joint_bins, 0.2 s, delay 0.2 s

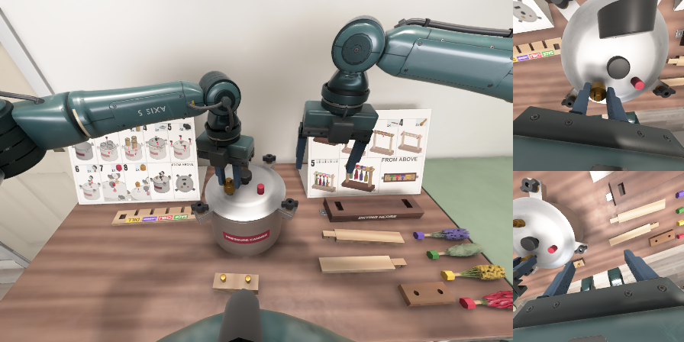R joints 109 42 -94 105 106 -94 75, 431 -160 305, 0 0 -100, -19 -98 0, 90. L joints 95 19 -91 88 -85 90 -132, 474 39 227, 0 0 -100, -36 -93 0, 29. Torso joints 482. Base. Camera 114 -5 568, 75 -4 -65, -6 -100 0

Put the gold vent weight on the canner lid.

128 128 128 128 128 128 128 208 126 128 127 128 127 126 128 2 128 128 128 128
